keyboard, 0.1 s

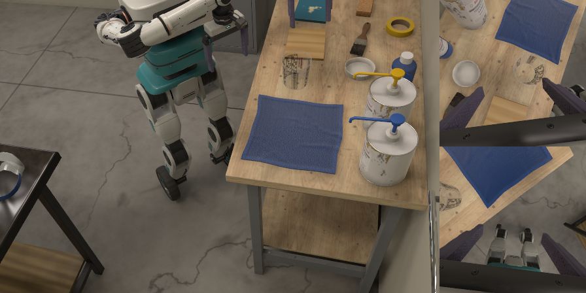R -70 1018 1227, 0 100 0, -86 0 -51, 128. L 236 1008 1397, 2 94 -34, -96 -7 -26, 128. Camera 2144, -8 77 63, 100 10 0

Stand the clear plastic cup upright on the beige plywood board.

L> a3 f6 s3 k2 e2
